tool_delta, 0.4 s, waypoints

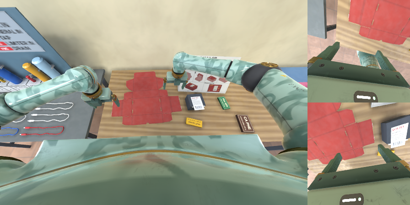R 130 546 402, 0 100 0, 100 0 3, 110. L -248 483 241, 0 100 0, 100 0 8, 110. Base. Camera 777, 0 88 47, 100 0 0

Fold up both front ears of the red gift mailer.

R500500499500500500500 L500500606500500500500
